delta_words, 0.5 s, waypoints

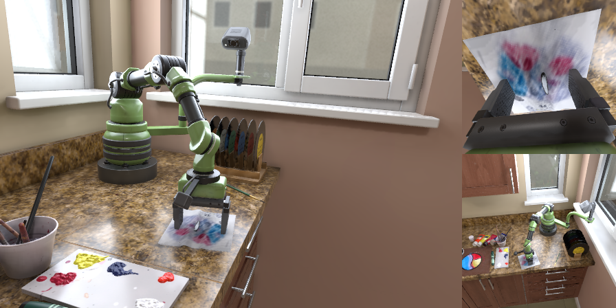R -45 318 587, 0 100 0, -100 0 9, 89. Camera 332, 2 26 97, 100 -6 0

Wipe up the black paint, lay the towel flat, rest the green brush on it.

R left 21 down 2 near 26 tipaway 0 close 1
